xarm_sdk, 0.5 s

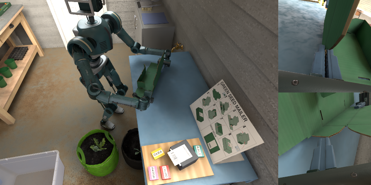R 547 -196 74, -3 85 -53, -2 53 85, 0. L 543 110 57, 1 -98 -18, -100 -1 1, 3. Base. Camera 750 -924 975, -24 61 -76, 93 37 0
right.set_servo_cartesian([547.4, -196.3, 73.9, 121.8, 0.0, -177.9])
right.set_gripper_position(0)
left.set_servo_cartesian([542.5, 110.2, 57.1, 177.4, -79.4, -86.7])
left.set_gripper_position(21)
base.move(0.0, 0.0, 0.0)

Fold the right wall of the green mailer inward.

right.set_servo_cartesian([571.9, -152.5, 47.1, 121.9, -0.2, -178.9])
left.set_servo_cartesian([542.6, 112.6, 47.2, 176.8, -78.5, -85.8])
left.set_gripper_position(2)
base.move(0.0, -0.1, 0.0)
